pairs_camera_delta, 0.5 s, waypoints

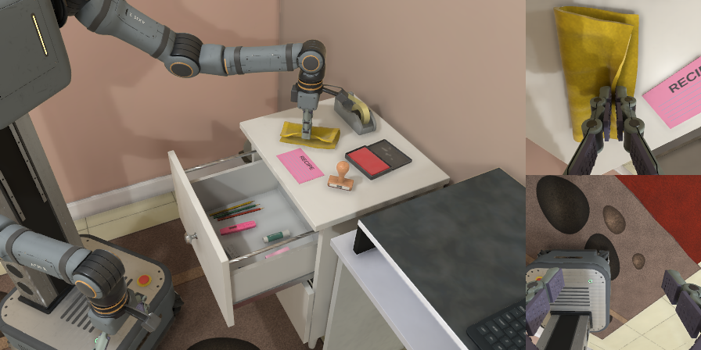R -278 339 921, 0 75 66, -41 61 -68, 106. L 122 -120 1259, 1 75 67, -22 65 -73, 3. Camera 1048, 0 -75 -67

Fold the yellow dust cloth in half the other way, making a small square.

R: position x=+0 y=+0 z=+0 rotation rx=+0.0 ry=+0.1 rz=-0.1 | L: position x=+0 y=+0 z=+0 rotation rx=+0.0 ry=+0.3 rz=+0.4 grip=+17
